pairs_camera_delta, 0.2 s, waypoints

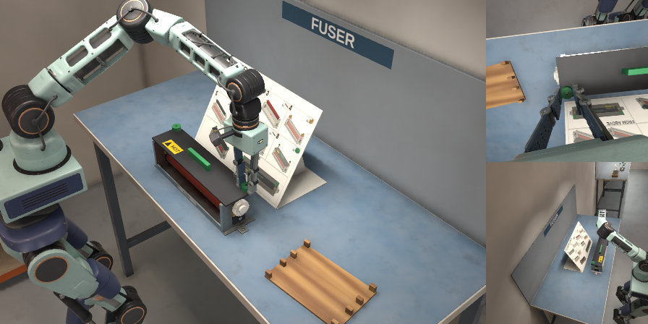R 9 53 1382, 2 79 61, -71 -42 56, 26. Base. Camera 1013, -2 -79 -61

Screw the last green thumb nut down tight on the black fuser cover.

position x=+0 y=+1 z=+1 rotation rx=+0.0 ry=+1.8 rz=+1.3 grip=-8 | base forward=+0 left=+0 turn_left=+0.0
